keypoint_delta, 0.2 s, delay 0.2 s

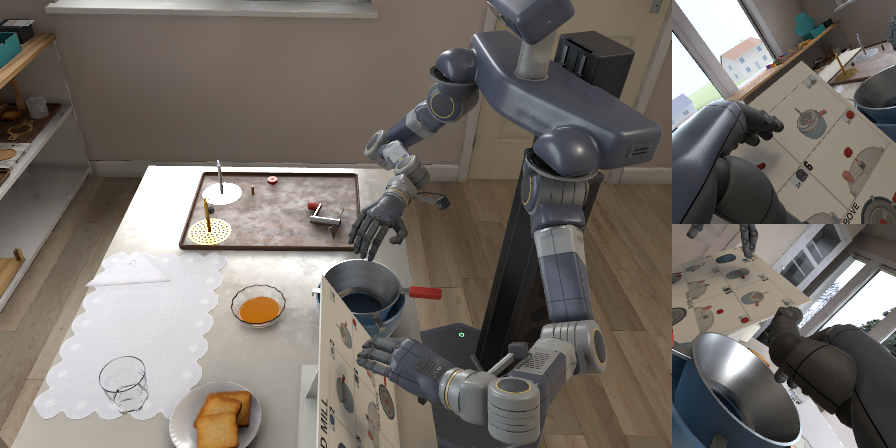R 95 829 977, -38 78 -50, -32 -62 -72, 0, tips 54 91 68, 21 70 124, 4 74 125, -12 74 121, -33 75 109. L 116 771 610, -29 87 41, 70 48 -52, 96, tips 15 12 123, 21 -106 124, 4 -106 125, -13 -107 122, -28 -104 102. Base. Camera 992, 1 61 80, 100 -2 0

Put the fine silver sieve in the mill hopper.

R437495558501512523492514526t500500500i500504502m499500500r500500500 L500500500 B500500500
